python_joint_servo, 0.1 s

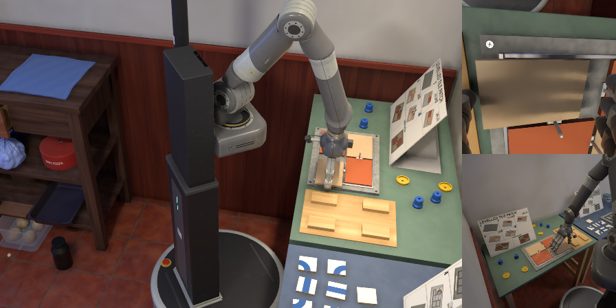R joints 61 29 26 137 -9 20 -93, 383 -170 55, 11 16 -98, 57 80 19, 152, tips 0 -90 176, 30 88 178, 0 88 178, -30 88 178. Torso joints 823. Base. Camera -595 -1475 1390, 31 71 -63, 92 -40 1
arm.servo_j([1.060, 0.499, 0.459, 2.383, -0.152, 0.356, -1.630])
arm.gripper.move(0.152)
arm.move_thumb(0.000, -0.090, 0.176)
arm.move_index(0.030, 0.088, 0.178)
arm.move_middle(0.000, 0.088, 0.178)
arm.move_ring(-0.030, 0.088, 0.178)
torso.move(0.823)
base.move(0.000, 0.000, 0.000)

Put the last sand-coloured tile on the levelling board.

arm.servo_j([1.152, 0.513, 0.531, 2.381, -0.123, 0.371, -1.694])
arm.move_thumb(0.000, -0.091, 0.175)
arm.move_middle(0.000, 0.087, 0.178)
